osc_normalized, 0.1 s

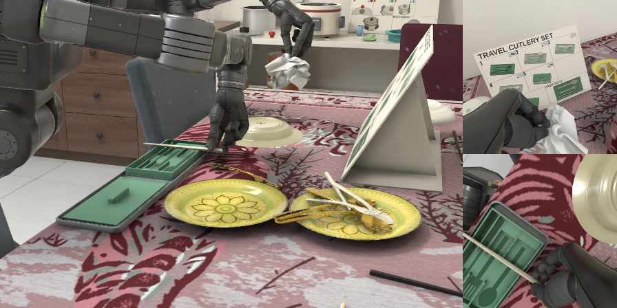R 396 -32 782, -27 -77 -57, 20 54 -82, 1, tips 15 38 124, 23 54 125, 6 54 125, -10 42 56, -22 42 51. L 579 155 954, -13 -41 -90, -95 30 0, 0, tips 15 -41 125, 24 -50 126, 3 -46 125, -10 -43 56, -22 -42 51. Base. Camera 479 -1302 1197, -3 95 -32, 100 3 -1

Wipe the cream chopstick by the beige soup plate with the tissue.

[-0.003, 0.000, 0.001, -0.017, 0.010, 0.000, 1.00, 0.000, 0.000, 0.000, 0.000, 0.000, 0.000, 0.000, 0.000, 0.000, 0.000, 0.000, 0.000, 0.000, 0.000, 0.000, 0.000, 0.000, 0.000, 0.000, 0.000, 0.000, 1.00, 0.000, 0.000, 0.000, 0.000, 0.000, 0.000, 0.000, 0.000, 0.000, 0.000, 0.000, 0.000, 0.000, 0.000, 0.000, 0.000, 0.000, 0.000]
